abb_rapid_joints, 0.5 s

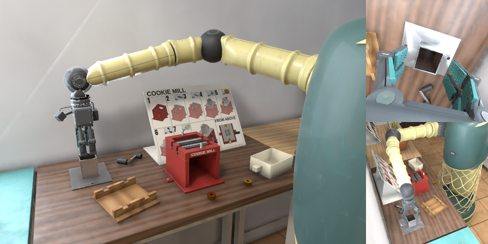R joints 103 14 69 75 108 77 -2, 859 59 110, 0 1 -100, 86 -52 0, 80. Torso joints 583. Base. Camera 116 598 469, 52 -80 -30, -84 -54 -1
MoveAbsJ [103.4,14.2,69.4,75.2,107.6,76.9,-2.2], vmax, fine, tool0;
g_MoveTo 79.9;
Set_torso [583.0];
Set_base [0.0,0.0,0.0];

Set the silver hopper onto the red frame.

MoveAbsJ [102.2,14.3,68.7,75.5,106.4,75.3,-1.9], vmax, fine, tool0;
Set_base [0.2,0.0,0.0];
